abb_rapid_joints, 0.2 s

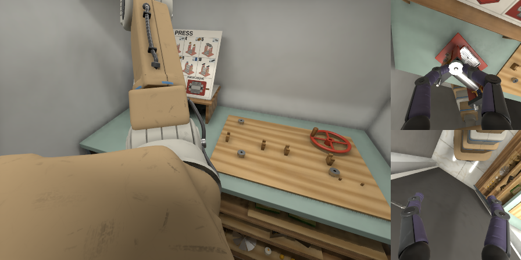R joints 161 17 -127 96 -77 61 64, 347 -216 298, 0 0 -100, 0 100 0, 126, tips 0 -74 146, 0 74 147. L joints 5 130 -111 52 53 72 -62, 7 771 202, -1 0 -100, 99 -16 -1, 21, tips 0 19 145, 0 -18 146. Torso joints 395. Base. Head 80 36. Camera 45 89 479, 14 79 -59, 99 -17 0
T_ROB_R: MoveAbsJ [160.5,16.9,-126.8,95.9,-76.8,61.3,64.4], vmax, fine, tool0;
T_ROB_R: g_MoveTo 126.1;
T_ROB_R: Set_thumb [0.0,-74.4,146.1];
T_ROB_R: Set_index [0.0,73.7,146.7];
T_ROB_L: MoveAbsJ [4.8,129.5,-111.3,52.3,52.5,71.8,-61.8], vmax, fine, tool0;
T_ROB_L: g_MoveTo 20.9;
T_ROB_L: Set_thumb [0.0,19.3,145.0];
T_ROB_L: Set_index [0.0,-18.2,145.8];
Set_torso [394.9];
Set_base [0.0,0.0,0.0];
Set_head [80.1,36.2];

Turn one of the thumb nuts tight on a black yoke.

T_ROB_R: MoveAbsJ [160.6,16.8,-126.8,95.9,-76.8,61.3,64.5], vmax, fine, tool0;
T_ROB_L: MoveAbsJ [5.0,129.5,-111.2,52.0,52.4,71.9,-62.0], vmax, fine, tool0;
T_ROB_L: g_MoveTo 7.8;
T_ROB_L: Set_thumb [0.0,18.4,144.5];
T_ROB_L: Set_index [0.0,-15.2,144.8];
Set_base [0.0,0.2,0.0];
